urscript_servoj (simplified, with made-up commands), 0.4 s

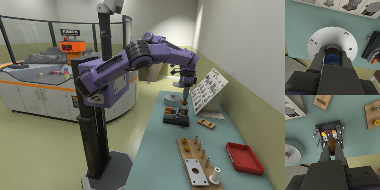R joints 124 5 59 72 -20 -94 81, 540 6 188, 1 0 -100, 1 -100 0, 17. L joints 149 34 24 96 -20 -82 49, 521 283 180, 0 0 -100, 0 -100 0, 43. Torso joints 724. Base. Camera 466 -782 507, -22 89 -40, 97 24 2
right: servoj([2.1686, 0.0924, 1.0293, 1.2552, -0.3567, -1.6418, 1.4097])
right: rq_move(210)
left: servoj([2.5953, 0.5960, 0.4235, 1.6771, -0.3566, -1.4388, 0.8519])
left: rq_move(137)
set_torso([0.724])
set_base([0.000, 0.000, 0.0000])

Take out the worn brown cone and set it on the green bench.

right: servoj([2.2742, 0.4002, 0.9733, 1.6045, -0.4535, -1.5809, 1.3866])
right: rq_move(255)
left: servoj([2.5983, 0.5960, 0.4237, 1.6760, -0.3540, -1.4427, 0.8525])
left: rq_move(165)
set_base([0.000, 0.000, 0.0001])
